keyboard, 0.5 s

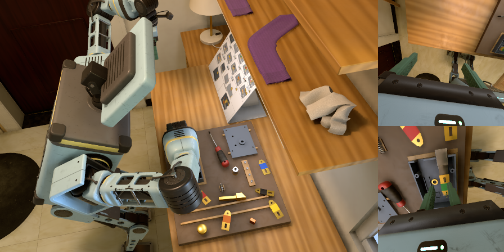R -100 1062 667, 1 100 0, -97 1 -26, 30. L -208 828 1111, 0 100 0, 13 0 -99, 110. Base. Camera 1152, -6 78 63, 100 7 0

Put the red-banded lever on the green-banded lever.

R> d52 r2 s85 q17 z10
